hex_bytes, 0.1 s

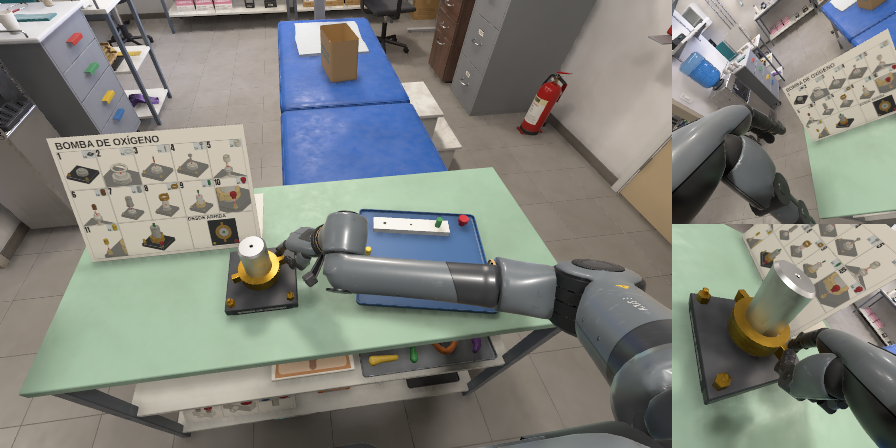R -74 622 388, 0 100 0, -76 -1 65, 0, tips 36 77 95, 30 112 120, 6 40 65, -13 38 59. L -460 224 171, 0 100 -1, 43 -1 -90, 96, tips 17 13 122, 29 -106 123, 6 -107 125, -18 -107 121. Base. Head -8 50. Camera 679, 0 77 64, 100 0 0

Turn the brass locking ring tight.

851784802800805879FFF800800800800800800800800800800800800800800800800800800000800800800800800800800800800800800800800800800800800
